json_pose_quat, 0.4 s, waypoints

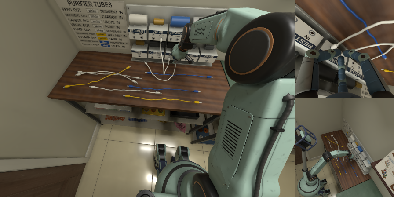R 633 91 97, 42 9 -90, -29 96 -3, 10, tips 0 -19 139, 4 2 144, -15 -3 142. Base. Head 6 60. Camera 45 217 565, 49 5 -87, 10 -100 0
{"arm": {"position": [0.633, 0.091, 0.097], "rotation": [0.220, -0.146, 0.964, 0.016], "gripper": 0.010, "thumb": [0.000, -0.019, 0.139], "index": [0.004, 0.002, 0.144], "middle": [-0.015, -0.003, 0.142]}, "base": [0.000, 0.000, 0.000], "head": [0.098, 1.052]}

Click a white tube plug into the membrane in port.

{"arm": {"position": [0.569, 0.091, 0.149], "rotation": [0.211, -0.151, 0.966, 0.017], "gripper": 0.002, "index": [0.003, 0.002, 0.144], "middle": [-0.004, 0.002, 0.144]}, "head": [0.098, 1.050]}
